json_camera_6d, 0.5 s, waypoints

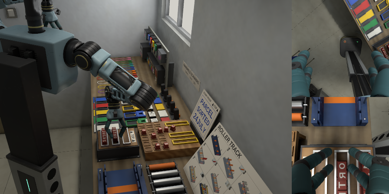R -152 192 1382, 6 100 4, -98 7 -17, 30, tips 19 -23 131, 19 23 131, -19 22 131, -19 -22 131. L -520 -339 1498, -2 87 49, 91 22 -36, 112, tips 19 66 131, 19 -66 131, -19 -66 131, -19 66 131. Base. Camera 911, 2 -87 -49
{"right": {"position": [-0.152, 0.192, 1.382], "rotation": [0.174, 0.032, -0.984, -0.983, 0.071, -0.172], "gripper": 0.030, "thumb": [0.019, -0.023, 0.131], "index": [0.019, 0.023, 0.131], "middle": [-0.019, 0.022, 0.131], "ring": [-0.019, -0.022, 0.131]}, "left": {"position": [-0.520, -0.339, 1.498], "rotation": [0.420, -0.434, 0.797, 0.907, 0.221, -0.358], "gripper": 0.112, "thumb": [0.019, 0.066, 0.131], "index": [0.019, -0.066, 0.131], "middle": [-0.019, -0.066, 0.131], "ring": [-0.019, 0.066, 0.131]}, "base": [0.000, 0.000, 0.000]}

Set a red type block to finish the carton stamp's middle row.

{"right": {"position": [-0.018, 0.154, 1.445], "rotation": [0.174, 0.030, -0.984, -0.983, 0.071, -0.171], "gripper": 0.030, "thumb": [0.019, -0.023, 0.131], "index": [0.019, 0.023, 0.131], "middle": [-0.019, 0.023, 0.131], "ring": [-0.019, -0.022, 0.131]}, "left": {"position": [-0.519, -0.340, 1.498], "rotation": [0.421, -0.435, 0.796, 0.907, 0.221, -0.359], "gripper": 0.112, "thumb": [0.019, 0.066, 0.131], "index": [0.019, -0.066, 0.131], "middle": [-0.019, -0.066, 0.131], "ring": [-0.019, 0.066, 0.131]}, "base": [0.000, 0.000, 0.000]}
